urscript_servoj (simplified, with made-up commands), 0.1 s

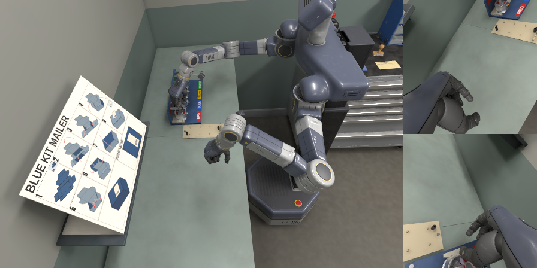R joints 20 76 -65 66 72 -69 -9, 623 -31 164, 1 1 -100, 67 75 1, 11, tips 15 28 125, 15 65 125, 7 44 74, -9 40 66, -21 39 60. L joints 78 87 -63 96 92 -96 -7, 419 373 241, -24 11 -96, -88 40 26, 12, tips 15 -27 124, 15 -65 125, 7 -43 74, -10 -40 66, -22 -39 60. Torso joints 591. Base. Camera 408 928 1074, 9 -64 -77, -100 -3 -9
right: servoj([0.3491, 1.3297, -1.1419, 1.1572, 1.2548, -1.1968, -0.1490])
right: rq_move(225)
right: set_thumb([0.015, 0.028, 0.125])
right: set_index([0.015, 0.065, 0.125])
right: set_middle([0.007, 0.044, 0.074])
right: set_ring([-0.009, 0.040, 0.066])
right: set_little([-0.021, 0.039, 0.060])
left: servoj([1.3659, 1.5119, -1.0970, 1.6822, 1.6109, -1.6693, -0.1149])
left: rq_move(223)
left: set_thumb([0.015, -0.027, 0.124])
left: set_index([0.015, -0.065, 0.125])
left: set_middle([0.007, -0.043, 0.074])
left: set_ring([-0.010, -0.040, 0.066])
left: set_little([-0.022, -0.039, 0.060])
set_torso([0.591])
set_base([0.000, 0.000, 0.0000])

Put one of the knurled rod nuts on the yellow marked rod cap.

right: servoj([0.2794, 1.2616, -1.1912, 1.1387, 1.1929, -1.1121, -0.1171])
right: set_index([0.015, 0.064, 0.126])
right: set_little([-0.021, 0.039, 0.059])
left: servoj([1.3659, 1.5129, -1.0959, 1.6816, 1.6121, -1.6701, -0.1149])
left: rq_move(224)
left: set_index([0.015, -0.066, 0.125])
left: set_middle([0.006, -0.043, 0.074])
left: set_little([-0.021, -0.039, 0.060])
set_base([0.000, 0.000, -0.0002])
